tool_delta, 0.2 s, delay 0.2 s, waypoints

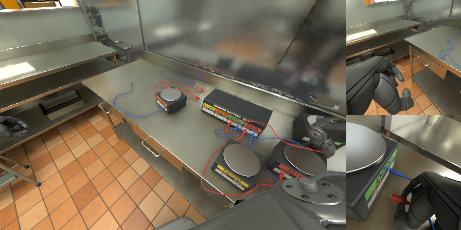R 665 537 306, 10 93 36, 80 14 -58, 3, tips 14 27 90, 16 48 92, 5 38 54, -9 36 48, -18 35 44. L -513 351 274, 41 84 36, 64 2 -77, 8, tips 15 -25 90, 15 -54 91, 5 -36 62, -8 -34 55, -18 -33 50. Base. Head -20 45. Camera 560, 0 71 71, 100 0 0

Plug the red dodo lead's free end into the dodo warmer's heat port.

R508499504500500500497t501505498i500494497m500500500r500500500l501500499 L500500500500500499501t500500500i500500500m499500500l500500500 B500500501 E501500
